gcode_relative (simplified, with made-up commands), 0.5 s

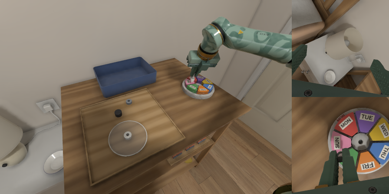R 572 -453 905, 32 -15 -94, -44 -90 -1, 9. L 399 459 1166, 70 28 -66, 65 -63 42, 110. Base. Head -25 43. Camera 213 -35 1223, 66 -31 -68, -42 -91 0

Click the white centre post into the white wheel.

T1 G91 G1 X-5.5 Y-40.4 Z-10.5 A-0.7 B-0.4 C-3.0 S0.0
